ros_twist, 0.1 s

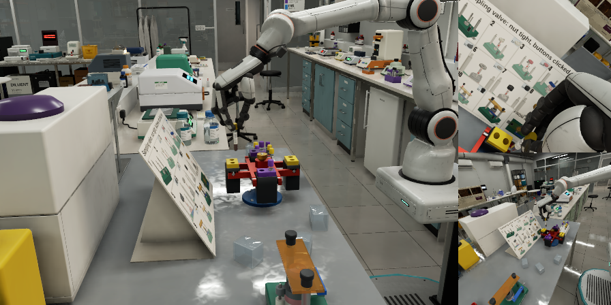R 700 46 1080, -2 0 -100, 100 -3 -2, 5, tips 21 52 176, 34 76 178, 9 80 178, -14 61 80, -31 59 73. Base. Camera 839 1198 1374, -10 -94 -31, -99 11 -2

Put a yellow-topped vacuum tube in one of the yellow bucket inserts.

twist: {linear: {x: 0.028, y: 0.037, z: -0.021}, angular: {x: 0.01, y: -0.02, z: -0.05}}
gripper: {position: 0.000}
thumb: {thumb_x: 0.000, thumb_y: 0.000, thumb_z: 0.000}
index: {index_x: 0.000, index_y: 0.000, index_z: 0.000}
middle: {middle_x: 0.000, middle_y: 0.000, middle_z: 0.000}
ring: {ring_x: 0.000, ring_y: 0.000, ring_z: 0.000}
little: {little_x: 0.000, little_y: 0.000, little_z: 0.000}
cmd_vel: {linear: {x: 0.000, y: 0.000}, angular: {z: 0.00}}
